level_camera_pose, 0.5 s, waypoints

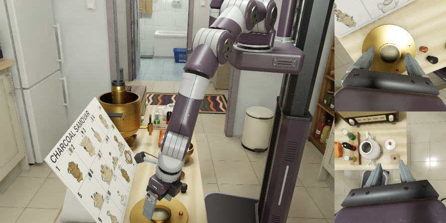R 137 423 1475, -49 87 -5, -11 0 99, 46. L -15 560 639, -19 97 14, 58 0 81, 84. Base. Camera 608, 1 38 92, 100 -2 0
R534606619451587495489500599046 L496640410481597514558500581084 B500500500

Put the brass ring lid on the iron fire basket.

L495645410480597515558500581084
